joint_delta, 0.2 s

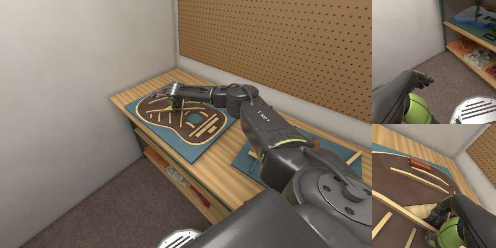R joints 80 30 -97 57 50 -55 69, 691 -286 908, 5 -3 -100, 91 -42 6, 19, tips 15 29 124, 23 63 125, 6 63 125, -10 42 64, -22 39 59. L joints -60 8 14 135 38 -47 1, 146 220 773, -8 -38 -92, -98 -13 14, 96, tips 15 12 123, 21 -106 124, 4 -106 125, -13 -107 122, -28 -104 102. Torso joints 463. Base. Head -29 46. Camera 92 -39 1434, 61 -33 -72, -48 -88 0

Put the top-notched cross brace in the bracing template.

R525505477513521496504498t500502500i500500500m500500500r500499501l500500500 L498500502507500496503500t500500500 T497 B500500500 E501500
